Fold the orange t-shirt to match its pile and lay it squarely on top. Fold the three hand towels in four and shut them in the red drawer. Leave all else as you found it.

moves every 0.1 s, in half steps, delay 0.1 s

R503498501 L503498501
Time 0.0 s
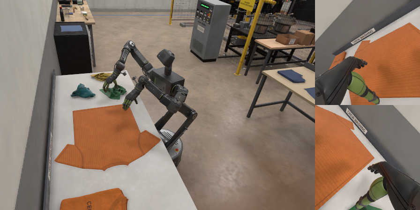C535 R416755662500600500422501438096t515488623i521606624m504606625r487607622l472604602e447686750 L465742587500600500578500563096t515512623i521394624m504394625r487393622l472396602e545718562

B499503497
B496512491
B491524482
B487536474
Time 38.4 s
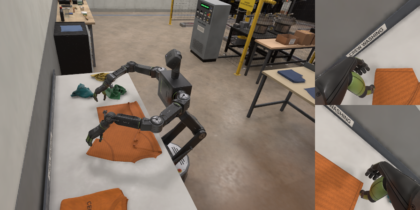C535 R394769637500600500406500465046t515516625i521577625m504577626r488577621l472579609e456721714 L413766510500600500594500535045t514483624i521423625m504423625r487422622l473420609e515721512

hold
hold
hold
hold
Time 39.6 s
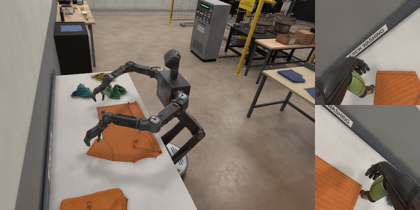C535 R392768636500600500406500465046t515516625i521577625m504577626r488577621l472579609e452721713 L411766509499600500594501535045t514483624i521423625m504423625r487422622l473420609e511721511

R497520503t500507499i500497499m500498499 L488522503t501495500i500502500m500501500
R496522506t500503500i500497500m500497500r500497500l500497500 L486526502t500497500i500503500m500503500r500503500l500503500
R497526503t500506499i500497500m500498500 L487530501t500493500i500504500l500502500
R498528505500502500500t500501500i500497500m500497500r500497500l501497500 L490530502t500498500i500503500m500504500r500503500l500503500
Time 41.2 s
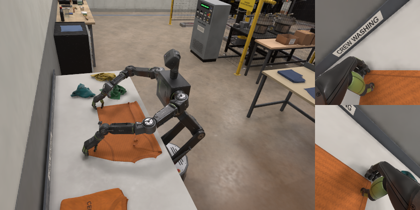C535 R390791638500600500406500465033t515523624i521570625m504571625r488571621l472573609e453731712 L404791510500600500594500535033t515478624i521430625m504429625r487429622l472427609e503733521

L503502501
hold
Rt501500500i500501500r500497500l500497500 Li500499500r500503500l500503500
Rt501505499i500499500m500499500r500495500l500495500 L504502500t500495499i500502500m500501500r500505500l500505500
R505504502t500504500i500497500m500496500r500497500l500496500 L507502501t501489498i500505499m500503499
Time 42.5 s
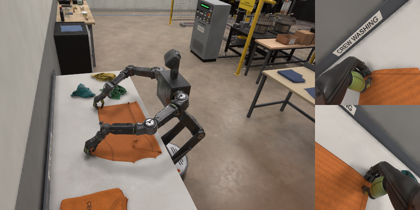C535 R391792638500600500406500465018t514529624i521563625m504562625r488562621l472564609e453731712 L406792511499600500594501535008t516460621i521440624m504436624r487438622l472436609e505733520

R506506504t501504500 Lm500503500r500503500
Rt501504500i500496500m500496500r500496500l500496500 L507502501t500497500i500502500m500503500r500503500l500503500
R505506502t500504500i500496500 Li500502500
R505506502t500505500i500496500m500494500r500495500l500495500 L506502499m500502500r500502500l500502500
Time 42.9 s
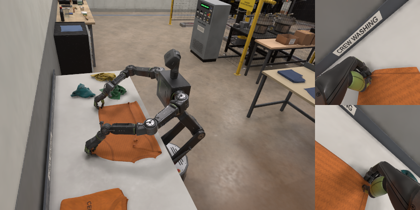C535 R392792638500600500406500465011t515533624i521559625m504558626r488558622l472560609e454731713 L406792511499600500594501535001t516457621i521442624m504440624r487441622l472439609e505733519

R506508504t500499500i500495500m500494500r500495500l500495500 L507502501t500496499i500504499m500503500r500502500l500502500
R506508504i500495500m500494500r500495500l501495500 Lr500502500l500502500
Ri500495500m500494499r500495500l501494500 Lr500502500
R503506503500502500500i500494500m500494500r500495500l500494500 Lt500496499i499505499m500502500r500502500l500502500
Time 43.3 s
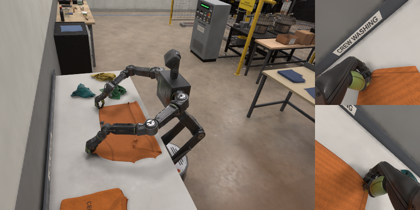C535 R393792638500600500406500465003t515535624i521554626m504552626r488552622l472554609e454731713 L407792511499600500594501535000t516457621i521443624m504442624r487444622l472442609e506733518

Ri500494499r500495500
Rt501500500i500497499m500499499r500497500 Lt501495499
Rt501507499i499496499m500498499 Lt501494498i500506498m500502499r500501500l500501500
Rt501513497i499494498m501496498 Ll500501500
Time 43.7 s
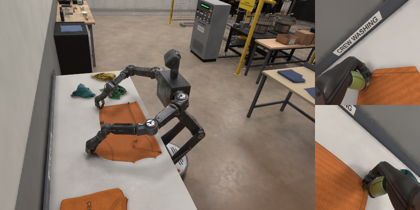C535 R393792638500600499406500466001t515534624i522550625m504548626r488547622l472549609e454731713 L407792511499600500594501535000t515457622i521443625m504443624r487445622l472443609e506733518

Rt502515496i499492497m501495498 Lr500502500
Rt502515495m501494497 Lt501494498r500501500l501501500
Rt502515495i499491496
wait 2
R503504503i498491497 L504500500
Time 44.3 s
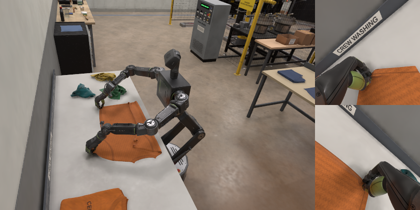C535 R393792639500600500406500466000t515535624i522550625m504549626r488547622l472549609e454731713 L407792511499600500594501535000t516457622i521443625m504444624r487447622l473445609e506733518

R503500503 L504496500e499492498
R503494503 L504490500
R505488502 L504482500
R505484502 L505478502
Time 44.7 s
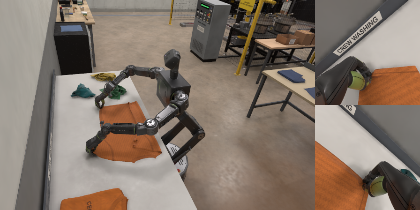C535 R393791639500600500406500466000t515535624i521550625m504548626r488547622l472549609e454731714 L407791511500600500594500535000t516457622i521443625m504444624r487447622l473445609e506732517

R505482502 L505478502
R505480502 L505478502
R504482500 L504480500
R504486500 L504484498
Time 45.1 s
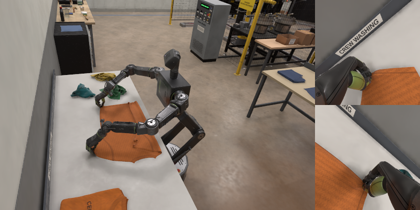C535 R394788639500600500406500466000t515535624i521550625m504548626r488547622l472549609e454729715 L408787512500600500594500535000t516457622i521443625m504444624r487447622l473445609e507731516

R503490501 L503488501
L503492501
R502496499
hold
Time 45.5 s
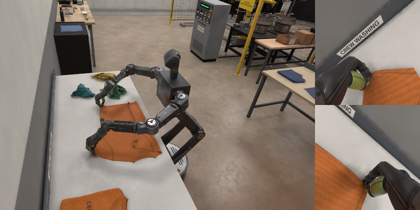C535 R394786639500600500406500466000t515535624i521550625m504548626r488547622l472549609e455729715 L408785512500600500594500535000t516457622i521443625m504444624r487447622l473445609e508730516

hold
hold
hold
R502496499
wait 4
R504494500 L508484503
R505488502 L512468503
R507482501 L521452504
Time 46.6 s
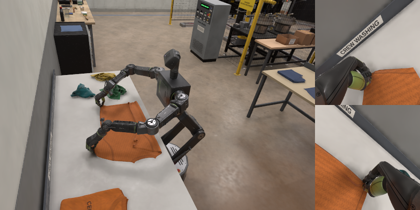C535 R394786639500600500406500466000t515535624i521550625m504548626r488547622l472549609e454729715 L408784512500600500594500535000t516457622i521443625m504444624r487447622l473445609e508729515

R510478502 L527442508
R512478503 L533440510
R514480502 L535442511e521468478
R517480504e502488505 L540444511e524470476
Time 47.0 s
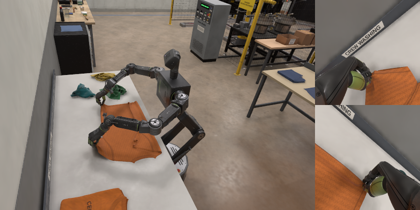C535 R395782640500600500406500466000t515535624i521550625m504548626r488547622l472549609e455727716 L413773513499600500594501535000t516457622i521443625m504444624r487447622l473445609e513725510

R518480505e504486509 L543446514
R518480507 L547450517
R522484506 L549456518
R523484507 L554460518501502497500
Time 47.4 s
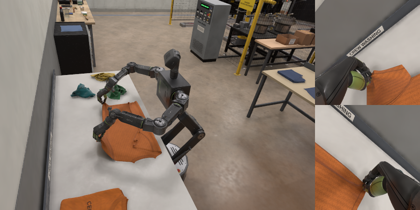C535 R399778641500600500406500466000t515535624i521550625m504548626r488547622l472549609e456725719 L422762516499600500594501535000t516457622i521443625m504444624r487447622l473445609e520719505

R523486507 L556462519
R523488507 L558466518
R526488508 L559470520
R526490508 L562476521
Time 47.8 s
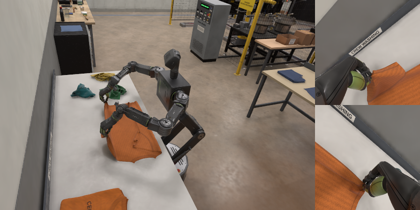C535 R403776642500600500406500466000t515535624i521550625m504548626r488547622l472549609e458724722 L434754521500600500594500534000t516457622i521443625m504444624r487447622l473445609e528717501

R526492508 L562482521
R526494508 L563486520
R526496508 L562488521e536492488
R523496507 L551492517e532492493
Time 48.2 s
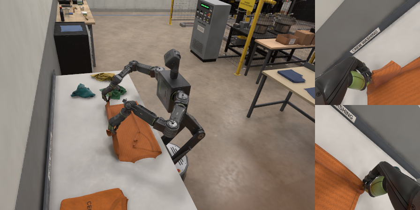C535 R408774644500600500406500466000t515535624i521550625m504548626r488547622l472549609e460723725 L445750525500600500594501534000t516457622i521443625m504444624r487447622l473445609e536716497

R516498506 L538496512e522492495
R508498503 L521498508
hold
R502498499
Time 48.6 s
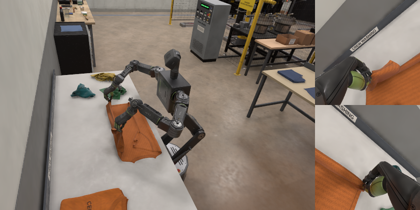C535 R412774645500600500406500466000t515535624i521550625m504548626r488547622l472549609e462723727 L455749528500600500594500534000t516457622i521443625m504444624r487447622l473445609e542714496

hold
hold
hold
hold
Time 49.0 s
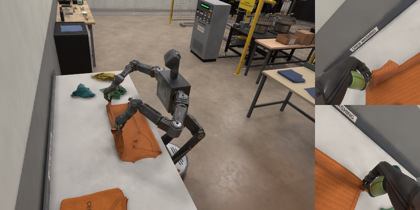C535 R412774645500600500406500466000t515535624i521550625m504548626r488547622l472549609e462723726 L454749528500600500594500534000t516457622i521443625m504444624r487447622l473445609e542714496

hold
hold
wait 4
R500498500 L500498500
R497498499 L497498497 B498500500
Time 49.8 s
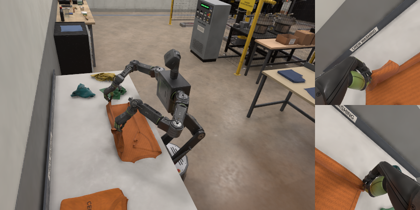C535 R412774645500600500406500466000t515535624i521550625m504548626r488547622l472549609e462723726 L454749528500600500594500534000t516457622i521443625m504444624r487447622l473445609e542714496

R492498497 L494498496 B495500500
R489496496 L491498495 B492500500
R487496495 L489496494 B491500499
R483496492 L484496494 B489500499
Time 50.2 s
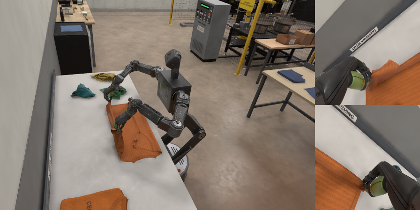C535 R412774645500600500406500466000t515535624i521550625m504548626r488547622l472549609e463723726 L454749528500600500594500534000t516457622i521443625m504444624r487447622l473445609e542714497

R478498490 L479498492 B488500499
R474498492 L476500491 B486500500
R474496490 L475498489 B485500499
R474496490e485492480 L474496490 B485500499
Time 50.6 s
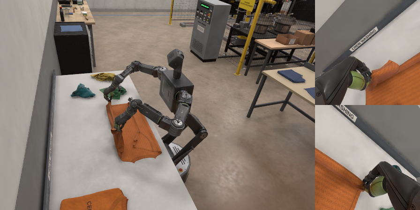C535 R411774645500600500406500466000t515535624i521550625m504548626r488547622l472549609e465724725 L454749528501600500594499534000t516457622i521443625m504444624r487447622l473445609e544714500

R474496490501498502500e484492479 L474496492499498503500 B485500499
R471498489 L474498490 B484500499
R473498488 L474498490 B484500499
R474496492 L475496489500500500500 B485500500
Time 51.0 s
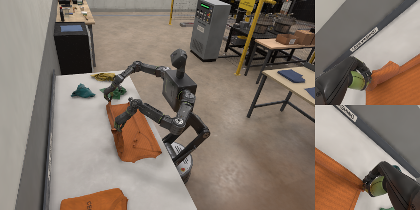C535 R412774646500600501406500466000t515535624i521550625m504548626r488547622l472549609e469723723 L454749528500600500594500534000t516457622i521443625m504444624r487447622l473445609e546715503

R476498491 L476498491 B486500500
R478498490 L479498492 B487500499
R481498491 L482498493 B489500499
R482498495 L484498494 B490500499
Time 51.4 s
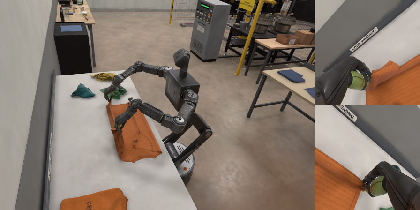C535 R412774646500600500406500466000t515535624i521550625m504548626r488547622l472549609e472724722 L454749529500600500594500534000t516456622i521443625m504444624r487447622l473445609e547715507

R487498495 L487498495 B492500500
R492498497 L492498497 B494500500
B497500500
R497498499 L499498498
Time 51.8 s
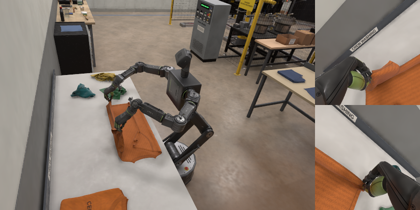C535 R412774646500600500406500466000t515535624i521550625m504548626r488547622l472549609e475724720 L455749529500600500594500534000t516456622i521443625m504444624r487447622l473445609e548715509

R500498500 L500498500
hold
hold
hold
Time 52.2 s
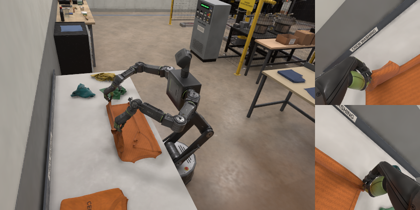C535 R412774646500600500406500466000t515535624i521550625m504548626r488547622l472549609e475724720 L454749529500600500594500534000t516456622i521443625m504444624r487447622l473445609e548715510

hold
hold
hold
R505500502 L513500505
R511502504 L528504509
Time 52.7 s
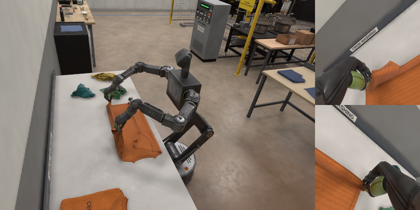C535 R412774646500600500406500466000t515535624i521550625m504548626r488547622l472549609e475724721 L454749528500600500594500534000t516456622i521443625m504444624r487447622l473445609e548715509

R518504505 L545508513
R521504508 L556510517
R521506508 L557514521
R520508506 L555518520
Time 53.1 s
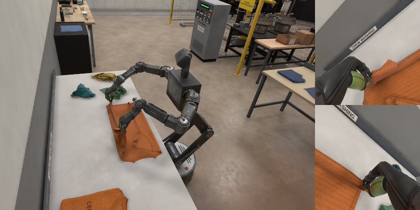C535 R414775646499600500406500466000t515535624i521550625m504548626r488547622l472549609e476724723 L461751531500600500594500534000t516456622i521443625m504444624r487447622l473445609e554716507

R518510507 L554522518
R518508507 L553524516
R518508507 L552528519
R520508506 L552530519
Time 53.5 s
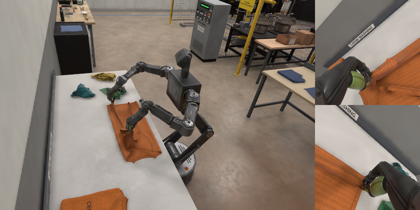C535 R418778648500600500406500466000t515535624i521550625m504548626r488547622l472549609e478725725 L474756535499600500594501534000t516456622i521443625m504444624r487447622l473445609e563718504

R518508507 L549534518
R518510505 L547536517e534504492
R518510505e505502507 L544538516
R518512505 L541538513
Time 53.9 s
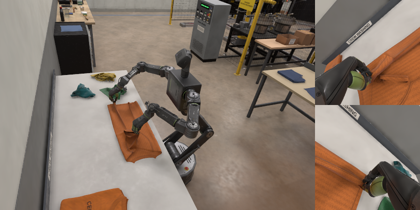C535 R422780649499600500406500466000t515535624i521550625m504548626r488547622l472549609e479726727 L484763539500600500594500534000t516456622i521443625m504444624r487447622l473445609e570720503

R514510507 L539540514
R516516506 L539546514
R516514506 L535548511502500499500
R515516504 L531548510
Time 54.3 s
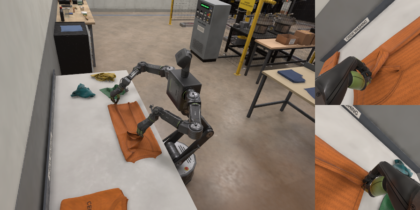C535 R425783651500600500406500466000t515535624i521550625m504548626r488547622l472549609e481727729 L492773542500600500594500534000t516456622i521443625m504444624r487447622l473445609e576722502

R512514503 L524540509
R508510503 L518530507
R505504502 L511516504
hold
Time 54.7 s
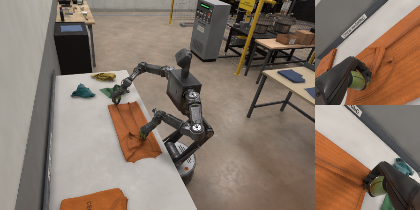C535 R428786651500600500406500466000t515535624i521550625m504548626r488547622l472549609e481728730 L497782544500600500594500534000t516456622i521443625m504444624r487447622l473445609e579725502

hold
R501498502
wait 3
R501498502 L501496502
hold
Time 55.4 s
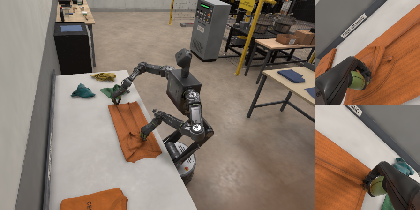C535 R428786652500600500406500466000t515535624i521550625m504548626r488547622l472549609e482728730 L498782544500600500594500534000t516456622i521443625m504444624r487447622l473445609e579725502

hold
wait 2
R505498502 L505502502
R511498504 L511504504
R513498505 L513504505
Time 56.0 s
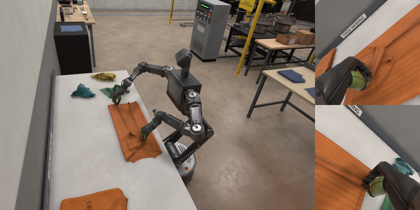C535 R428787652500600500406500466000t515535624i521550625m504548626r488547622l472549609e482728731 L498783545500600500594500534000t516456622i521443625m504444624r487447622l473445609e579725502

R513498505 L512504503m500501500
R512498503t501512497i499495498m500498498r500503500l500503500 L512502503t500497499i500504499m500500501r500499500l500499500
R510498502t501505499i500503500m500505499r500507500l500508500 L510500502t500506501i500499500m500496501r500494500l499494500
R507498501t501497500i500511501m500511500r500511500l500512500 L507498501t499511502i500496501m500494501r500492500l499492500
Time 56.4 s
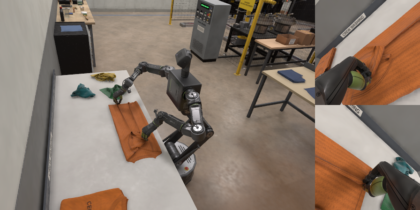C535 R430787653500600500406500466000t515535624i521550626m504548626r488547622l472550609e483728732 L500784545500600500594500534000t516457622i521443625m504444624r487447622l473445609e581725502

R508498503t501498500i500511501m500509499r500510500 L508498503t499514503i500493501m500493501r500492500l500494500
R509498505t500491501i500514500m500512500r500512500l500510500 L508498503t500510502i500493501m500494501r500493500l500493500
R511498504t500496501i500505499m500506500r500507500l500506500 L508498503t500507501i500494500m500495500r500494500l500493500
R511498504t500492500i500506499m500508500r500508500l500508500 L508498503t500505500i500495500m500495500r500494500l500493500
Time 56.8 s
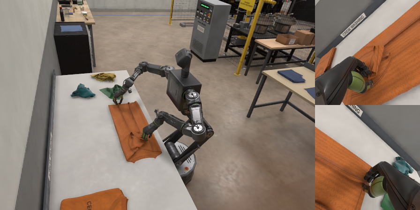C535 R432786653500600500406500466017t515532624i521564626m504562625r488562622l472564609e484728733 L502784546500600500594500534019t515470625i521436626m504436626r487436622l472435609e581725502

R512498503t500496500i500502500m500504500 L510498502
R515498504t500493500i500506500m500506500r500507500l501507500 L510498502t500505500i500496500m500495500r500495500l500495500
R518498505m500504500 L508498503i500496500r500496500
R521498508t500494500i500506500m500506500r500506500l500506500 L508496503t500506500i500495500m500495500r500495500l500495500
